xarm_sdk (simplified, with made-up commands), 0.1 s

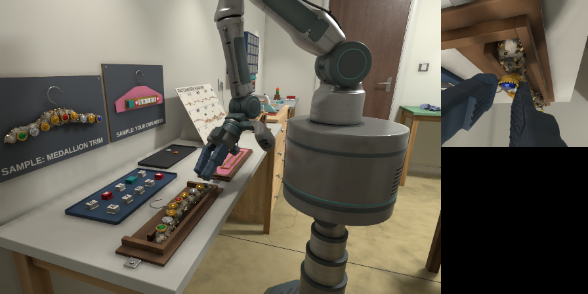R 240 381 70, -2 74 -67, -98 13 17, 19. Base. Camera -224 865 350, 62 -73 -29, -76 -65 0
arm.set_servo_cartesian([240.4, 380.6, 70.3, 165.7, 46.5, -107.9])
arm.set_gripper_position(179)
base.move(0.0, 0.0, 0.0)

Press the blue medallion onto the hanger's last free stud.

arm.set_servo_cartesian([240.6, 380.7, 69.1, 165.9, 46.6, -107.6])
arm.set_gripper_position(0)
base.move(0.0, 0.1, 0.0)
